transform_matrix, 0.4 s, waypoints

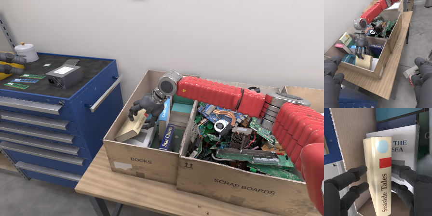R 624 -260 204, 41 36 -84, -63 -55 -55, 37, tips 18 -26 146, 18 27 146, -18 27 147, -18 -26 146. L 530 62 502, -15 -81 -57, -88 38 -30, 126, tips 18 74 147, 18 -74 147, -18 -74 147, -18 74 147. Camera 103 -46 688, 68 -42 -60, -53 -85 0
right matrix: 0.658 -0.630 0.413 0.624 -0.753 -0.548 0.363 -0.260 -0.002 -0.550 -0.835 0.204; gripper: 0.037; thumb: 0.018 -0.026 0.146; index: 0.018 0.027 0.146; middle: -0.018 0.027 0.147; ring: -0.018 -0.026 0.146
left matrix: -0.457 -0.876 -0.153 0.530 -0.452 0.377 -0.808 0.062 0.766 -0.300 -0.569 0.502; gripper: 0.126; thumb: 0.018 0.074 0.147; index: 0.018 -0.074 0.147; middle: -0.018 -0.074 0.147; ring: -0.018 0.074 0.147

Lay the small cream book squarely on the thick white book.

right matrix: 0.658 -0.674 0.336 0.626 -0.753 -0.586 0.298 -0.258 -0.004 -0.449 -0.894 0.189; gripper: 0.054; thumb: 0.018 -0.033 0.146; index: 0.018 0.037 0.146; middle: -0.018 0.035 0.146; ring: -0.018 -0.033 0.146
left matrix: -0.457 -0.876 -0.153 0.530 -0.452 0.377 -0.808 0.062 0.766 -0.301 -0.569 0.502
